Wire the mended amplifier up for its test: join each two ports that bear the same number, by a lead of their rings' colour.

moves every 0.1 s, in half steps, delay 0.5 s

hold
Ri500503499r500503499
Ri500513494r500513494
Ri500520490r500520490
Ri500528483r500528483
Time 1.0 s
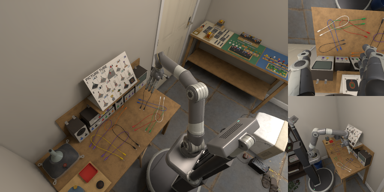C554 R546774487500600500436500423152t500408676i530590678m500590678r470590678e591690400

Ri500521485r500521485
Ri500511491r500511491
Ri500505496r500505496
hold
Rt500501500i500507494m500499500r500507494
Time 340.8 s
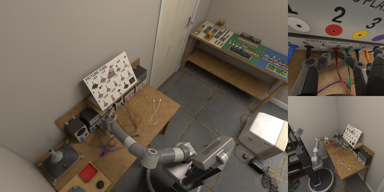C554 R436853433461572557566479572004t500486675i530614666m500514677r470614666e529771328

R500498500500500500500i500494503r500495503
Rr500495503
hold
Ri500494503r500498501
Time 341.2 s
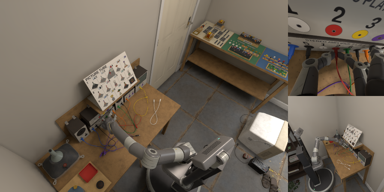C554 R436853433461572557566479572004t500486675i530606671m500514677r470605671e529771328

hold
Ri500493503
hold
hold
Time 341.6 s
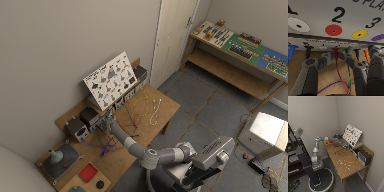C554 R436853433461572558567479571004t500486675i530604672m500514677r470599675e529771328

Ri500493504
R501496499
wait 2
Ri500514491r500515490
Ri500520486r500521487
Ri500520486r500521486
Ri500519484r500517487
Ri500510491
Ri500504497
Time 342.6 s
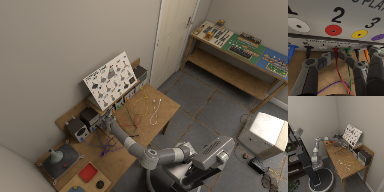C554 R436853433461572558567479571004t500486675i530602673m500514677r470598675e529771327

Ri500499501
Ri500498502
hold
hold
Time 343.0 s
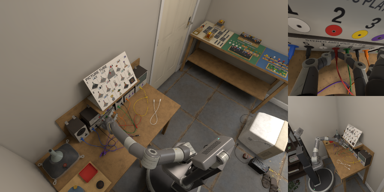C554 R436853433461572557567479572004t500486675i530626656m500514677r470622659e529771328

R497498503
R493498507
R491496511
R490496512
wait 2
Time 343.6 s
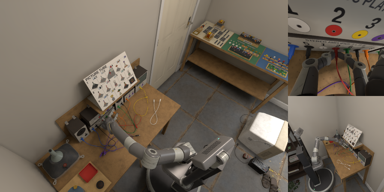C554 R436853433461572557567479572004t500486675i530626655m500514677r470625657e529771328

R490496512
R488496514
hold
hold
R487496515
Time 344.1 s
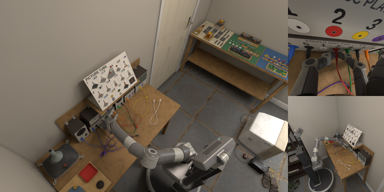C554 R435853434461573557567479572004t500487674i530626655m500514677r470625657e529771329

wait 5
R486496518
hold
hold
hold
R485498519
hold
hold
hold
R485498519
R484498521
hold
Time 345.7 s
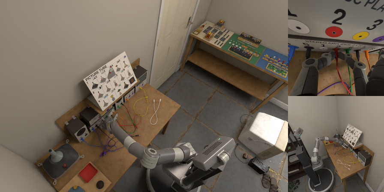C554 R435853434462573557567479572004t500487674i530626655m500514677r470625657e528771329

hold
hold
R484498521
R482498522
hold
R486496521
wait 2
R491496514t500529484m500452469
R494496508t500514494m500476489r500501499
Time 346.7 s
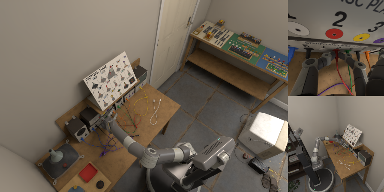C554 R434853434462573557567479572004t500487674i530626655m500514677r470625657e528772330

R498498504t500499500m500499500r500501500
R500498500t500498500m500501500
R504494496t500497500m500502500
R509488489t500497499m500503499
R517476477t500494500m500505499
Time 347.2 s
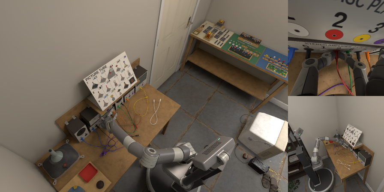C554 R434853435461573556566479572004t500487673i530626655m500514678r470625657e528772330

R524466467t500494501i500499501m500504500
R528460466t500495502r500499500
R528464469t500496502
R521474478
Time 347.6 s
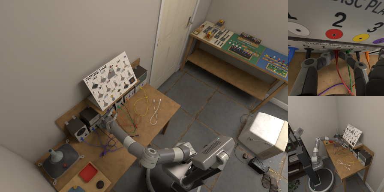C554 R434853434461572557567479572009t500485674i530626655m500517678r470625657e528771329

R513484488
R506494495r500501500
hold
hold
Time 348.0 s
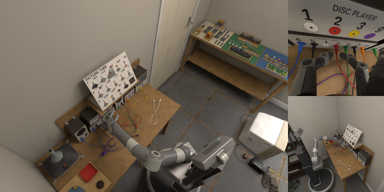C554 R439846428460572557566479572019t500479675i530625656m500521678r470625657e535766323

hold
R501498501t500499500m500501500
Rt500490504m500510504
Rt500467507m500532506
